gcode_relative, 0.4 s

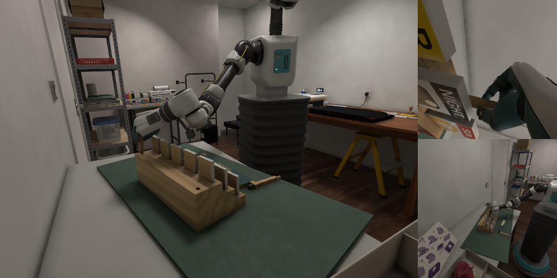R 340 -681 175, -69 -39 -61, 49 -87 1, 3, tips 16 34 124, 16 60 125, 7 45 63, -10 43 57, -22 42 51. Base. Camera 1112 -579 387, -94 18 -29, 19 98 -4

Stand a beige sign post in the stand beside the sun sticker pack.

G91 G1 X-0.3 Y0.2 Z-4.5 A0.0 B0.1 C0.5 S0.0
